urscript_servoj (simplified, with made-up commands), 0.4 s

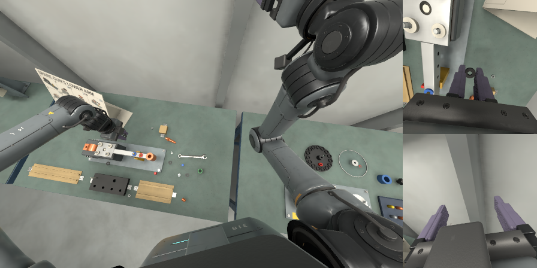R joints 44 5 -5 136 7 -98 -1, 538 -240 668, 99 0 -14, 0 -100 0, 94. L joints 93 48 -118 89 -64 2 20, 504 344 146, 0 0 -100, 93 -36 0, 20. Torso joints 578. Base. Camera 211 -11 822, 30 -7 -95, -21 -98 0
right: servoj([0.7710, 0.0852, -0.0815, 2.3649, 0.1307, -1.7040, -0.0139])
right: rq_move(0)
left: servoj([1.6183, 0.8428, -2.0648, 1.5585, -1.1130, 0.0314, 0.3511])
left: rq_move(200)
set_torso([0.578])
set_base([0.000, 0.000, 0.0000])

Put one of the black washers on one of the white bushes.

right: servoj([0.7720, 0.0868, -0.0824, 2.3644, 0.1302, -1.7044, -0.0117])
left: servoj([1.7139, 1.0154, -2.0721, 1.5373, -1.1967, 0.0834, 0.1542])
left: rq_move(254)
set_base([0.000, 0.000, -0.0003])
